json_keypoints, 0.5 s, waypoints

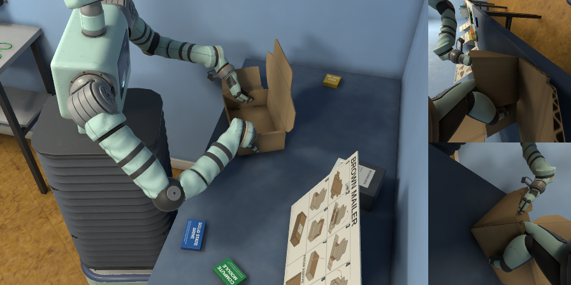R 489 -53 26, 44 5 -90, -12 99 -1, 21, tips 11 24 104, 17 57 105, 4 57 105. L 480 180 37, 74 5 -67, -7 100 1, 0, tips 13 -32 103, 19 -42 104, 4 -41 104. Base. Camera 413 -1186 1173, -4 71 -70, 100 1 -4
{"right": {"points": [437.1, -58.5, 134.0, 491.8, -73.1, 26.3, 487.1, -32.7, 26.0], "thumb": [11.0, 23.7, 103.8], "index": [17.3, 57.1, 105.1], "middle": [3.8, 56.9, 104.7]}, "left": {"points": [391.5, 173.8, 118.0, 479.3, 190.2, 37.2, 480.6, 170.2, 37.1], "thumb": [13.1, -32.1, 103.2], "index": [18.6, -41.8, 104.3], "middle": [3.7, -41.3, 104.4]}, "base": [0.0, 0.0, 0.000]}

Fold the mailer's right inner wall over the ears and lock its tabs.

{"right": {"points": [434.7, -60.4, 119.8, 491.1, -66.1, 13.3, 488.0, -40.1, 13.4], "thumb": [14.2, 40.7, 97.9], "index": [17.4, 45.1, 101.1], "middle": [3.8, 52.8, 102.6]}, "left": {"points": [391.8, 173.8, 117.2, 479.7, 190.4, 36.5, 481.0, 170.2, 36.3], "thumb": [17.1, -58.7, 89.3], "index": [16.1, -29.1, 97.8], "middle": [4.8, -24.6, 91.6]}, "base": [-0.1, 0.0, 0.000]}
